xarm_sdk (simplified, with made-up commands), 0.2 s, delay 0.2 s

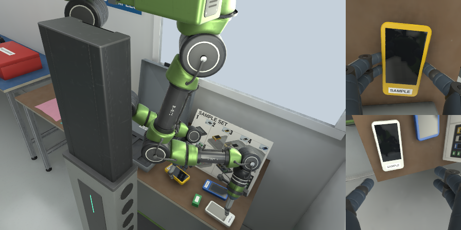R 190 -437 134, 21 -8 -97, 97 -6 22, 100, tips 0 -59 145, 12 58 147, -12 58 146. L 244 -129 40, 0 0 -100, -98 19 0, 60, tips 0 38 145, 12 -39 146, -12 -39 146. Base. Camera -472 -476 982, 70 40 -59, 55 -83 9
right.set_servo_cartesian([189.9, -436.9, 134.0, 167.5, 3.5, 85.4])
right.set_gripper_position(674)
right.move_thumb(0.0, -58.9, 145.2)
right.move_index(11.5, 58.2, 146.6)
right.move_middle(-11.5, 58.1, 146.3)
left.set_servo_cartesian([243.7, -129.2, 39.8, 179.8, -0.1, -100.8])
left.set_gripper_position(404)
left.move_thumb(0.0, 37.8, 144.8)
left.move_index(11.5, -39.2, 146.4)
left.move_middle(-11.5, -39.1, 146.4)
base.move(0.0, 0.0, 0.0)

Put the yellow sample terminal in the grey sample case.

right.set_servo_cartesian([189.8, -436.8, 134.0, 167.3, 3.5, 85.4])
right.set_gripper_position(675)
right.move_thumb(0.0, -59.0, 145.2)
right.move_index(11.5, 58.9, 146.5)
right.move_middle(-11.5, 57.9, 146.0)
left.set_servo_cartesian([244.9, -107.1, 77.1, 179.9, 0.0, -87.5])
left.set_gripper_position(303)
left.move_thumb(0.0, 13.6, 139.1)
left.move_index(11.5, -18.3, 142.5)
left.move_middle(-11.5, -18.2, 142.5)
